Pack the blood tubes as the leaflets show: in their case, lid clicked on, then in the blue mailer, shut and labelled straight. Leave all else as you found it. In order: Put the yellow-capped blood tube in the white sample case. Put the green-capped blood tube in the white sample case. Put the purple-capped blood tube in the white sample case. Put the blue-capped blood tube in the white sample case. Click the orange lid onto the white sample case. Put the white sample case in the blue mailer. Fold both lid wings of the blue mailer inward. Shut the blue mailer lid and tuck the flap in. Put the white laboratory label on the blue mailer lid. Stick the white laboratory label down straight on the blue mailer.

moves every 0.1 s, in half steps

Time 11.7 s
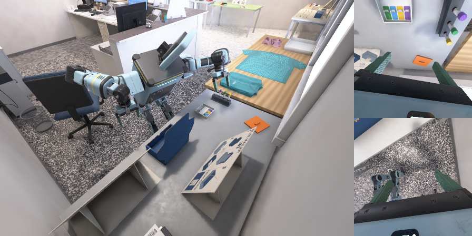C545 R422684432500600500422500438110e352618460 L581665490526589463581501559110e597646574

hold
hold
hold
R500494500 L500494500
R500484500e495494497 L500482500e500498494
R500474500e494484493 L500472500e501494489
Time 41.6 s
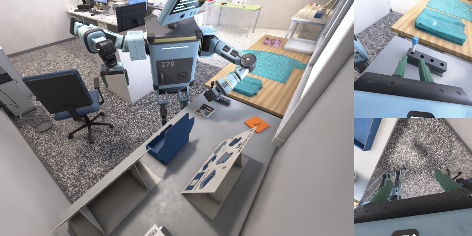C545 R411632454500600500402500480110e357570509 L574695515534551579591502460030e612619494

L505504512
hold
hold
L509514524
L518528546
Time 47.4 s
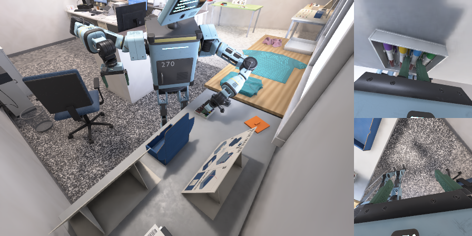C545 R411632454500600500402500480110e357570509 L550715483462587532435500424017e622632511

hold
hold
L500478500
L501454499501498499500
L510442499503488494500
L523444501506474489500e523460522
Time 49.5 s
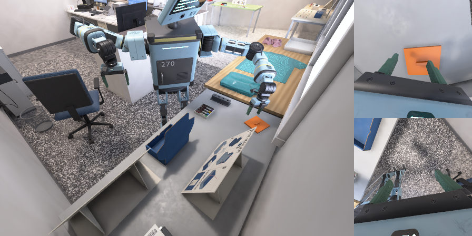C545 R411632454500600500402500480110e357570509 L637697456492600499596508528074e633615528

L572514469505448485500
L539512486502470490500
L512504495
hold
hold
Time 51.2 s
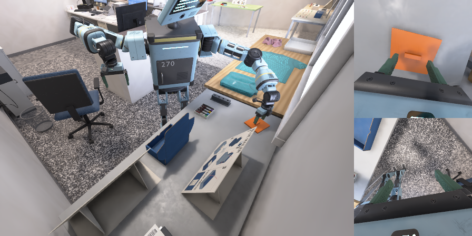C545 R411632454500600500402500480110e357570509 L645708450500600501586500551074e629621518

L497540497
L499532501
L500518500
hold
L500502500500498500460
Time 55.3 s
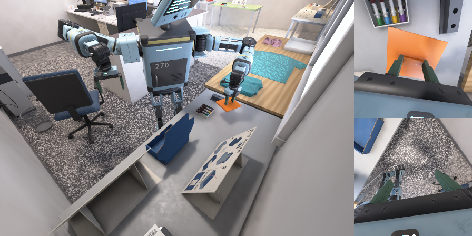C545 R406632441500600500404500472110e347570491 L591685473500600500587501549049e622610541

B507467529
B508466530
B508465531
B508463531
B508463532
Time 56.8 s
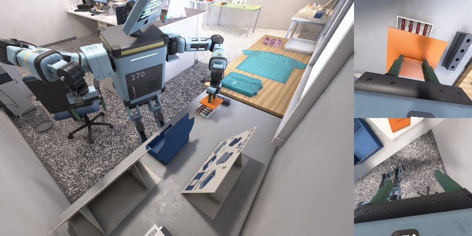C545 R396632392500600500418500443110e326570419 L562685480500600500567500574049e569610555

B503486512
B502490509
B501494505
hold
hold
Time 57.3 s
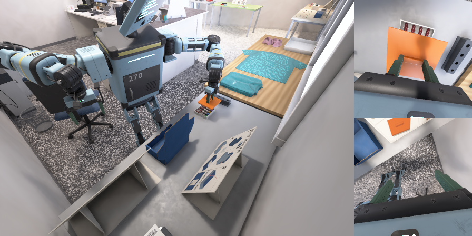C545 R396632386500600500420500440110e325570412 L559685480500600500564500577049e564610555

hold
hold
hold
L496528493497502503500
L492558488495504504500
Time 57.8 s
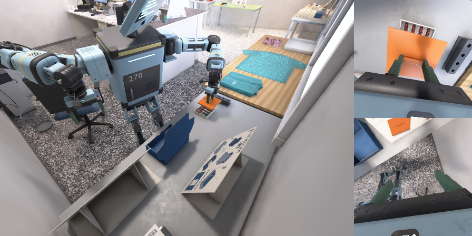C545 R396632386500600500420500440110e325570412 L559685480500600499565501576049e564611555

L495570489500502500500
L497562490505498496500
L498536494
L498510499
hold
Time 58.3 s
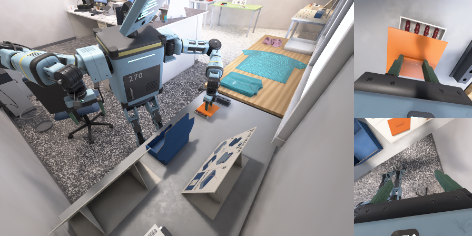C545 R396632386500600500420500440110e325570412 L558700478500600500565500576049e565615549

hold
hold
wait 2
L502498499
hold
hold
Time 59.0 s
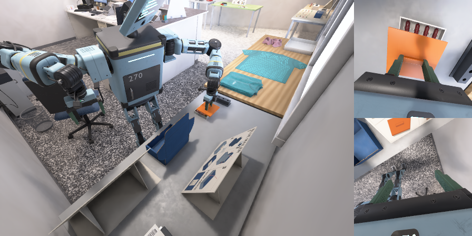C545 R396632386500600500420500440110e325570412 L558699478500600500565500576049e565615549

hold
L497512518499498504500
L493524533501498510500
L489530533502498512500
L488528522500500513500
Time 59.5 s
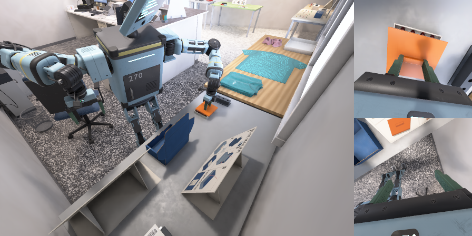C545 R396632386500600500420500440110e325570412 L557705484493600501564504577049e564616552

L491522511
L493514504501500504500
L490508501501500502500
L487504500
L487500500
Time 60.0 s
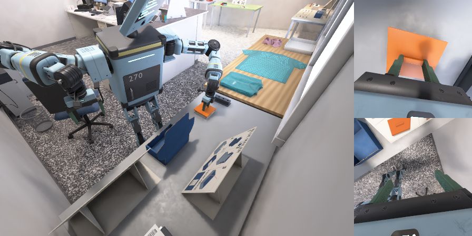C545 R396632386500600500420500440110e325570412 L554708485490599501564506577049e564618553

L487500500499500498500
L492506500500500492500
L496512499500500487500e503498489
L498514499501500489500
L499516498500500494500
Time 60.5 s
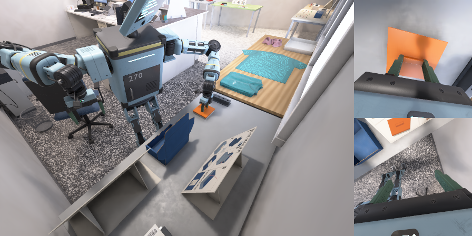C545 R396632386500600500420500440110e325570412 L552709485498600500564501577049e564618551

L500520500501500498500
L501526502
hold
hold
hold
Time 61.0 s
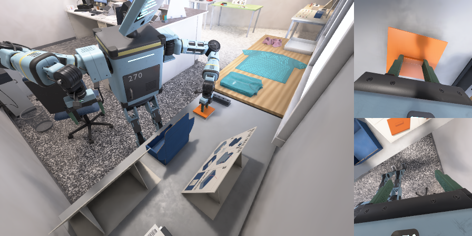C545 R396633386500600500420500440110e325570412 L552710484499600500564500577049e564618551

hold
L501512502
L501498502
L500486500
L499472498
L495460489
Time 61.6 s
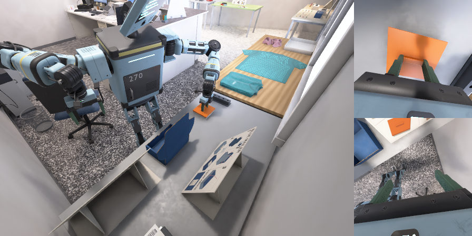C545 R397632386500600500420500440110e325570412 L552708484499600501564500577049e564617552

L492456480
L488460466
L484466455
L480472448
L479476446
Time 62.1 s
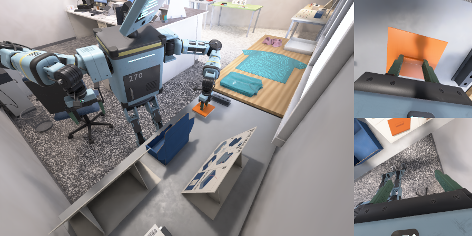C545 R396632386500600500420500440110e325570412 L548697474499600501564500577049e566616544

L485484465e503492463
L495494489499500498500
hold
hold
hold
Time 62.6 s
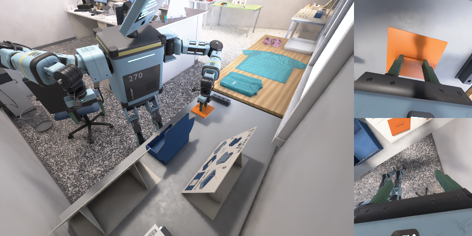C545 R396632386500600500420500440110e325570412 L546695470500600501564500577049e566615539

hold
L469488480
L435476459499500502500
L411464450497500503500
L399456449495498504500e497492428
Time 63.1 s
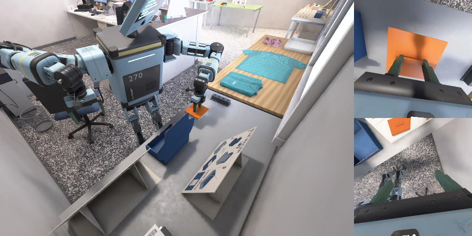C545 R396632386500600500420500440110e325570412 L534690463498600500564501577049e566615530

L396454446493498504500e491490417
L396456442493500504500e485492410
L400462434495500504500e476494401
L404468427497498503500e468494395
L412476416497498503500e456498390
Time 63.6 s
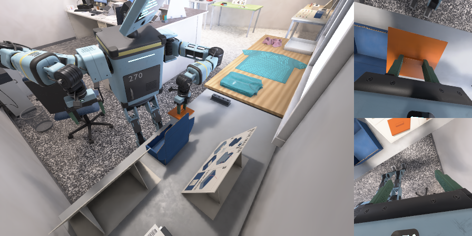C545 R396632386500600500420500440110e325570412 L506679445495600495562507578049e560613504

L418484410e446500391
L428492403502500499500e434502393
L435502397503500497500e422504396
L443514394505502494500e414508403
L454522397505502494500e409512415
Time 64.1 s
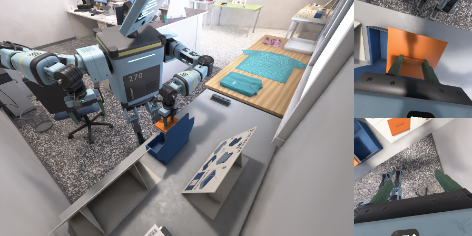C545 R396632386500600500420500440110e325570412 L486679418497600498562504578049e540614475

L469528413505500494500
L483528438
L494522468
hold
L504500501500502500500
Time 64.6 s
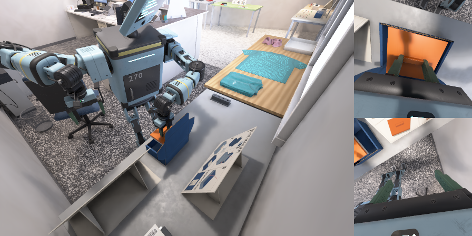C545 R396632386500600500420500440110e325570412 L481684404500600500563501578049e527617465

hold
hold
L512522492502498499500
L521544487502496501500
L520554490
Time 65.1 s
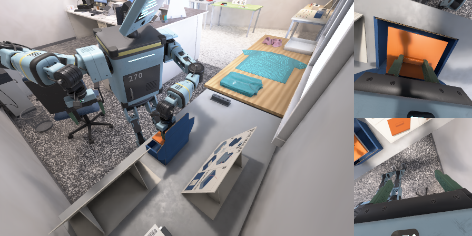C545 R396632386500600500420500440110e325570412 L484691402499600501562500579049e526620465

L514552491
L507552496
L503552497e487524500
L503548497e487520498
L503540497e489520499
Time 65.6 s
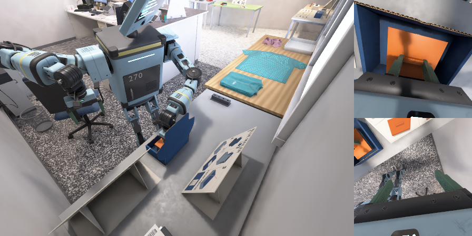C545 R396632386500600500420500440110e325570412 L486705401499600501562500579049e523628465

L500534500e492518500
L500524500
L500512500
L501506502501500502510
L501504502502500501508
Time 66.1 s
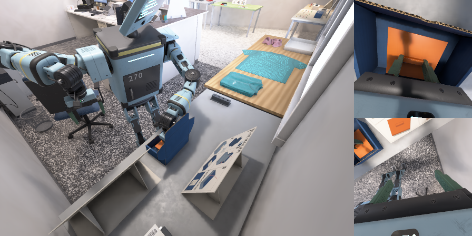C545 R396632386500600500420500440110e325570412 L486709401499600500562501579056e522631465

hold
hold
hold
hold
L503488503
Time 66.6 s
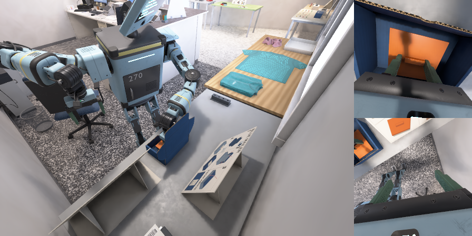C545 R396632386500600500420500440110e325570412 L486709401499600501562500578057e522631465

L507474510
L521476527499500498500
L531490547
L537498552499500498500
L534500544e545488532
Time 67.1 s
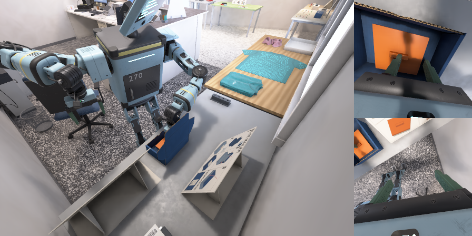C545 R397632386500600500420500440110e325570412 L493705411500600500562500578057e533628471

L528500537
L524500532
L526500536
L531500541
L536500543
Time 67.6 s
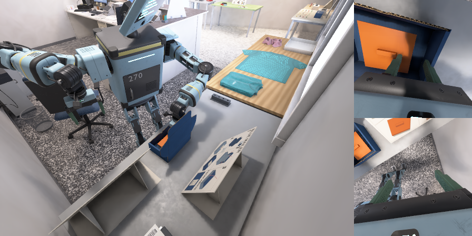C545 R396632386500600500420500440110e325570412 L500705420500600500562500578057e542626480

L537500545
L535502546e535490539
L535500546e533488540
L535500546e530492543
L534500542e527492542
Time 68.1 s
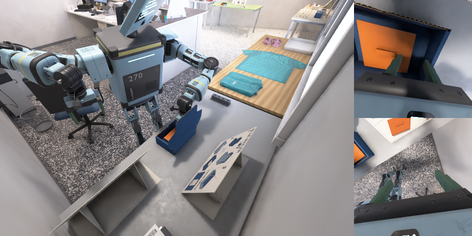C545 R396632386500600500420500440110e325570412 L511705433500600500562500578057e552624491

L528502535
L521498527
L508480512
L496460501
L487442500
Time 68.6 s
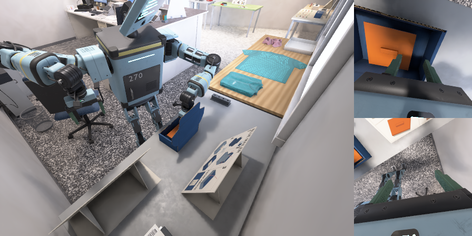C545 R397632386500600500420500440110e325570412 L514700438500600500562500578057e556621497

L485434505
L491456505
L499486502
hold
L500500500
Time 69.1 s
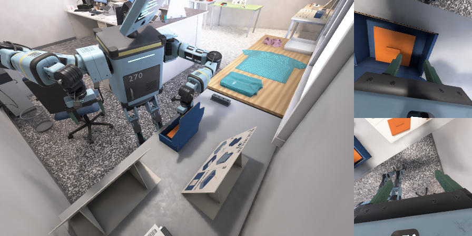C545 R396632386500600500420500440110e325570412 L512691439500600500562500578057e557617498

E498500
E482504
E453511
E420518
E395524
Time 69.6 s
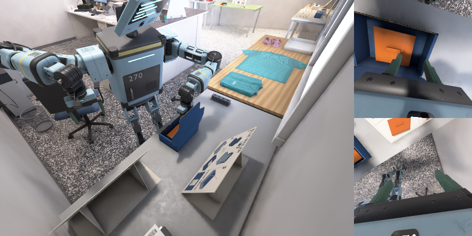C545 R396632386500600500420500440110e325570412 L512691439500600500562500578057e557617498

E385526
E394524
E420518
hold
hold
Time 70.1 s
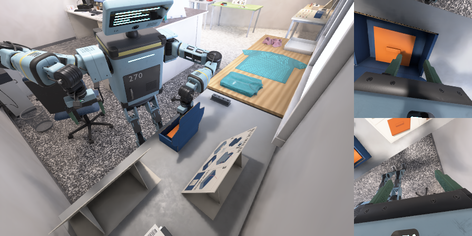C545 R396632386500600500420500440110e325570412 L512691439500600500562500578057e557617498

hold
hold
hold
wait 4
R498502499501502498500
R497504498501504496500
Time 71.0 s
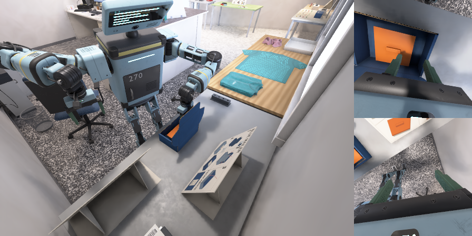C545 R396633386501600500419501441110e324570412 L512691439500600500562500578057e557617498

R497506498501506496500
R497508498501508496500
R498510496502510494500
R498512496502512489500
R498514496502512489500e480540501
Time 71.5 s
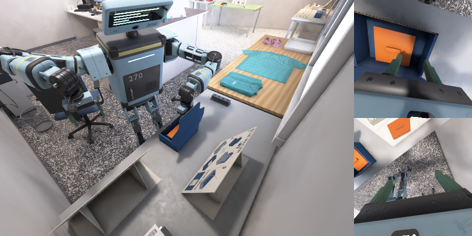C545 R396635385507600501415507447110e320576413 L512691439500600500562500578057e557617498

R502516497504512491500e484542495
R507520497505512489500e484544495
R511520498503512488500e486548496
R514524500506512487500e488554492
R522526503507510486500e492556490
